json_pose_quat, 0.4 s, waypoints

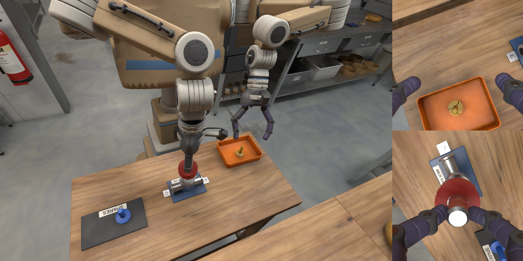R 445 -85 161, 0 0 -100, 90 -44 0, 18, tips 0 -17 146, 0 17 146. L 425 137 170, 51 -19 -84, -35 -94 0, 80, tips 0 49 146, 0 -48 147. Base. Camera 721 -211 627, -60 30 -74, 38 92 7
{"right": {"position": [0.445, -0.085, 0.161], "rotation": [0.001, 0.849, 0.529, 0.002], "gripper": 0.018, "thumb": [0.000, -0.017, 0.146], "index": [0.000, 0.017, 0.146]}, "left": {"position": [0.425, 0.137, 0.170], "rotation": [0.052, 0.944, -0.171, 0.278], "gripper": 0.080, "thumb": [0.000, 0.049, 0.146], "index": [0.000, -0.048, 0.147]}, "base": [0.000, 0.000, 0.000]}

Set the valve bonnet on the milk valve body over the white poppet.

{"right": {"position": [0.444, -0.085, 0.124], "rotation": [0.001, 0.848, 0.529, 0.001], "gripper": 0.004, "thumb": [0.000, -0.007, 0.142], "index": [0.000, 0.001, 0.140]}, "left": {"position": [0.425, 0.136, 0.171], "rotation": [0.051, 0.944, -0.171, 0.278], "index": [0.000, -0.048, 0.146]}, "base": [0.000, 0.001, 0.001]}
